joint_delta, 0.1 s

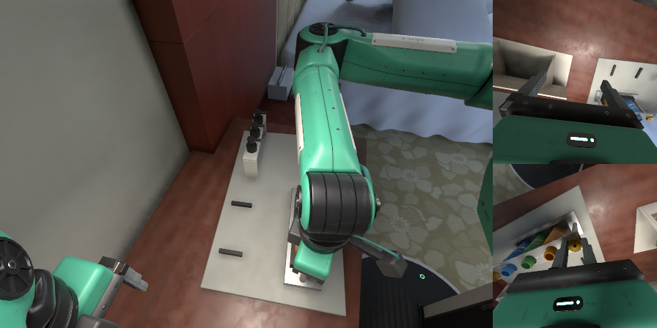R joints 91 11 -89 111 -89 91 110, 428 63 944, 0 0 -100, 17 98 0, 27. L joints 97 40 -81 83 94 -104 45, 662 253 1062, 0 0 -100, 0 -100 0, 110. Torso joints 581. Camera 472 227 1414, 22 -59 -78, -96 -26 -7

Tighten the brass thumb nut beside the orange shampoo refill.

R500499499500500500505511
